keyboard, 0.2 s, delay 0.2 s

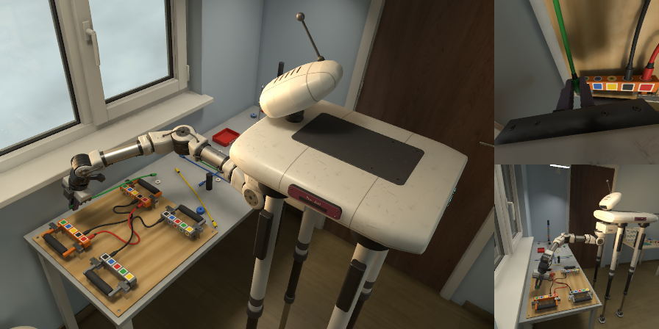R -586 1041 1074, -34 94 8, 75 32 -57, 12. Base. Camera 1155, 4 60 80, 100 -7 0

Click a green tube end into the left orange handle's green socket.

> f2 i1 l1 x12
